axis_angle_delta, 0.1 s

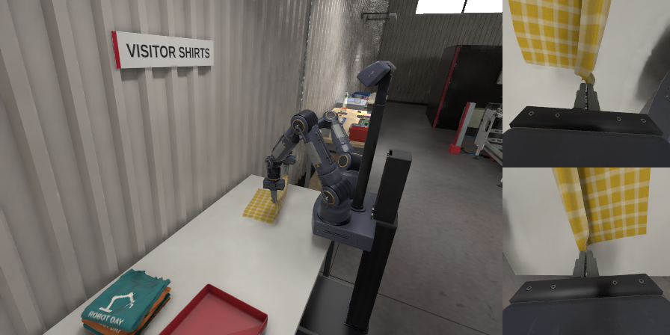R 443 -227 172, -7 -1 -100, 100 3 -7, 2. L 386 114 154, -8 -2 -100, -98 -17 9, 2. Base. Camera -64 1339 889, 40 -83 -39, -89 -45 4

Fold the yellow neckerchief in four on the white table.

right position: 1.8 0.0 -0.2; rotation: -0.27 0.66 -0.70 3.6; gripper: 0.2
left position: 1.7 0.0 -0.2; rotation: -0.11 0.99 0.00 2.6; gripper: 0.0
